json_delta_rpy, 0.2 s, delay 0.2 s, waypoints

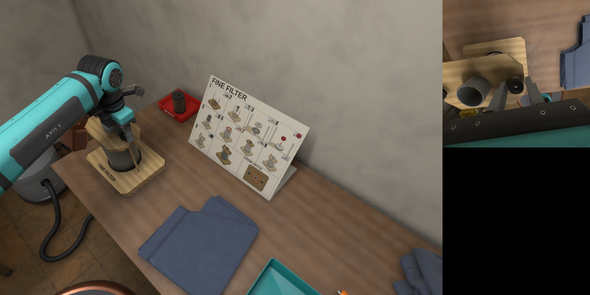R 600 108 1053, 0 1 -100, -9 -100 -1, 38. Base. Camera 281 -432 1654, 56 33 -76, 52 -85 1

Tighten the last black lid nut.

{"arm": {"position": {"x": -0.2, "y": 0.0, "z": 0.3}, "rotation": {"roll": -0.1, "pitch": 0.0, "yaw": -6.0}}, "base": {"forward": 0.0, "left": -0.2, "turn_left": -0.1}}
